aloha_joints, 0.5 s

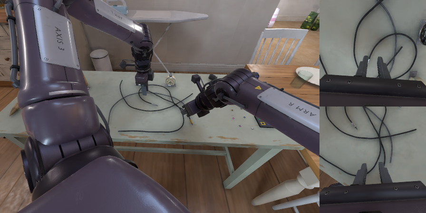R joints 97 -15 -102 64 -48 11 -84, 475 293 83, 8 52 -85, 99 -17 0, 28. L joints -23 134 -14 97 -41 35 -115, 424 522 80, 0 -1 -100, 79 61 0, 22. Torso joints 615. Camera 109 64 547, 46 51 -73, 74 -67 0
[-0.408, 2.344, -0.245, 1.688, -0.716, 0.612, -2.012, 0.20, 1.697, -0.268, -1.785, 1.115, -0.830, 0.192, -1.464, 0.26, 0.615]

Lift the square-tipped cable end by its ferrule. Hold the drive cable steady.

[-0.451, 2.279, -0.236, 1.689, -0.576, 0.628, -2.202, 0.20, 1.580, -0.251, -1.800, 1.110, -0.708, -0.060, -1.322, 0.26, 0.615]
